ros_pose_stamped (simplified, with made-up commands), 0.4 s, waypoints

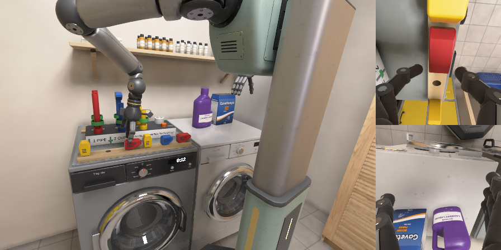R 325 -351 302, 0 0 -100, 0 100 0, 126, tips 0 -75 145, 23 74 147, 0 74 147, -23 74 147. L 445 294 93, 3 17 -98, -98 18 0, 46, tips 0 34 145, 23 -102 129, 0 -31 147, -23 -99 132. Base. Camera -321 548 409, 75 -58 -30, -59 -80 6
right_pose: {position: {x: 0.3246, y: -0.3512, z: 0.3020}, orientation: {x: 0.000, y: -1.000, z: 0.002, w: 0.001}}
right_gripper: {position: 0.1261}
right_thumb: {thumb_x: 0.0000, thumb_y: -0.0753, thumb_z: 0.1451}
right_index: {index_x: 0.0230, index_y: 0.0737, index_z: 0.1467}
right_middle: {middle_x: 0.0000, middle_y: 0.0737, middle_z: 0.1467}
right_ring: {ring_x: -0.0230, ring_y: 0.0737, ring_z: 0.1467}
left_pose: {position: {x: 0.4453, y: 0.2944, z: 0.0925}, orientation: {x: -0.639, y: 0.764, z: 0.058, w: 0.067}}
left_gripper: {position: 0.0464}
left_thumb: {thumb_x: 0.0000, thumb_y: 0.0335, thumb_z: 0.1446}
left_index: {index_x: 0.0230, index_y: -0.1025, index_z: 0.1292}
left_middle: {middle_x: 0.0000, middle_y: -0.0305, middle_z: 0.1467}
left_ring: {ring_x: -0.0230, ring_y: -0.0993, ring_z: 0.1321}
base: {forward: 0.0000, left: 0.0000, turn_left: 0.000}

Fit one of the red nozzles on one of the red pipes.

right_pose: {position: {x: 0.3248, y: -0.3510, z: 0.3020}, orientation: {x: 0.000, y: -1.000, z: -0.001, w: 0.001}}
right_index: {index_x: 0.0230, index_y: 0.0736, index_z: 0.1468}
right_middle: {middle_x: 0.0000, middle_y: 0.0736, middle_z: 0.1468}
right_ring: {ring_x: -0.0230, ring_y: 0.0736, ring_z: 0.1468}
left_pose: {position: {x: 0.4445, y: 0.2937, z: 0.0680}, orientation: {x: -0.639, y: 0.764, z: 0.057, w: 0.067}}
left_gripper: {position: 0.0324}
left_thumb: {thumb_x: 0.0000, thumb_y: 0.0271, thumb_z: 0.1446}
left_index: {index_x: 0.0230, index_y: -0.1030, index_z: 0.1289}
left_middle: {middle_x: 0.0000, middle_y: -0.0221, middle_z: 0.1467}
left_ring: {ring_x: -0.0230, ring_y: -0.1036, ring_z: 0.1279}
base: {forward: 0.0000, left: 0.0001, turn_left: 0.000}
